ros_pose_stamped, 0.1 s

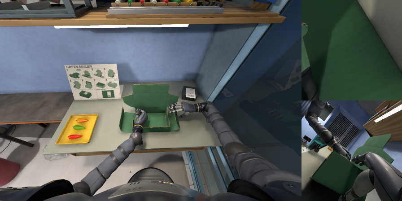R 505 -174 98, -1 69 -72, -1 72 69, 96, tips 15 -12 123, 21 105 124, 4 106 125, -13 107 122, -28 104 102. L 536 93 67, 82 51 -27, -54 84 -2, 0, tips 14 -41 123, 20 -53 125, 4 -53 126, -12 -47 122, -27 -49 109. Base. Head 0 50. Camera 125 0 704, 64 0 -77, 0 -100 0
right_pose: {position: {x: 0.5051, y: -0.1736, z: 0.0983}, orientation: {x: 0.007, y: -0.927, z: -0.374, w: 0.000}}
right_gripper: {position: 0.0960}
right_thumb: {thumb_x: 0.0148, thumb_y: -0.0123, thumb_z: 0.1226}
right_index: {index_x: 0.0210, index_y: 0.1055, index_z: 0.1243}
right_middle: {middle_x: 0.0044, middle_y: 0.1063, middle_z: 0.1255}
right_ring: {ring_x: -0.0126, ring_y: 0.1067, ring_z: 0.1218}
right_little: {little_x: -0.0278, little_y: 0.1044, little_z: 0.1022}
left_pose: {position: {x: 0.5358, y: 0.0926, z: 0.0670}, orientation: {x: -0.228, y: 0.764, z: 0.162, w: 0.582}}
left_gripper: {position: 0.0000}
left_thumb: {thumb_x: 0.0136, thumb_y: -0.0409, thumb_z: 0.1232}
left_index: {index_x: 0.0204, index_y: -0.0525, index_z: 0.1252}
left_middle: {middle_x: 0.0037, middle_y: -0.0526, middle_z: 0.1260}
left_ring: {ring_x: -0.0120, ring_y: -0.0473, ring_z: 0.1216}
left_little: {little_x: -0.0271, little_y: -0.0493, little_z: 0.1094}
base: {forward: 0.0000, left: 0.0000, turn_left: 0.000}
head: {pan: -0.001, tilt: 0.874}

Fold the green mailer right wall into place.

right_pose: {position: {x: 0.5073, y: -0.1659, z: 0.0933}, orientation: {x: 0.007, y: -0.927, z: -0.376, w: 0.001}}
right_thumb: {thumb_x: 0.0148, thumb_y: -0.0128, thumb_z: 0.1234}
right_index: {index_x: 0.0210, index_y: 0.1055, index_z: 0.1244}
right_middle: {middle_x: 0.0044, middle_y: 0.1065, middle_z: 0.1254}
right_ring: {ring_x: -0.0125, ring_y: 0.1066, ring_z: 0.1211}
right_little: {little_x: -0.0278, little_y: 0.1048, little_z: 0.1022}
left_pose: {position: {x: 0.5350, y: 0.0936, z: 0.0572}, orientation: {x: -0.232, y: 0.751, z: 0.165, w: 0.595}}
left_thumb: {thumb_x: 0.0202, thumb_y: -0.0741, thumb_z: 0.1046}
left_index: {index_x: 0.0194, index_y: -0.0326, index_z: 0.1151}
left_middle: {middle_x: 0.0048, middle_y: -0.0411, middle_z: 0.1197}
